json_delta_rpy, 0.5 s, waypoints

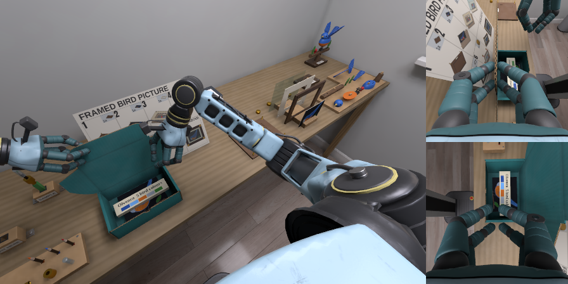R 466 -100 211, -1 51 -86, 100 0 -1, 8, tips 19 -14 129, 19 10 128, -19 11 128, -19 -11 128. L 574 77 253, -1 -77 -64, -100 -1 1, 1, tips 19 7 132, 19 -10 131, -19 -9 132, -19 8 132. Base. Head -34 49. Camera 118 -44 659, 54 -37 -75, -56 -83 0

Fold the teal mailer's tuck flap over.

{"right": {"position": {"x": 104.6, "y": -78.7, "z": 4.0}, "rotation": {"roll": 8.1, "pitch": 0.9, "yaw": 0.4}, "grip": 0.22, "thumb": {"thumb_x": 0.0, "thumb_y": -6.2, "thumb_z": 2.2}, "index": {"index_x": 0.0, "index_y": 10.2, "index_z": 3.4}, "middle": {"middle_x": 0.0, "middle_y": 9.1, "middle_z": 3.0}, "ring": {"ring_x": 0.0, "ring_y": -9.1, "ring_z": 3.0}}, "left": {"position": {"x": 0.6, "y": -0.7, "z": -0.7}, "rotation": {"roll": 0.0, "pitch": 0.1, "yaw": 0.0}, "grip": 0.00, "thumb": {"thumb_x": 0.0, "thumb_y": -28.2, "thumb_z": -19.7}, "index": {"index_x": 0.0, "index_y": 38.7, "index_z": -30.2}, "middle": {"middle_x": 0.0, "middle_y": 39.9, "middle_z": -32.5}, "ring": {"ring_x": 0.0, "ring_y": -38.7, "ring_z": -31.5}}}
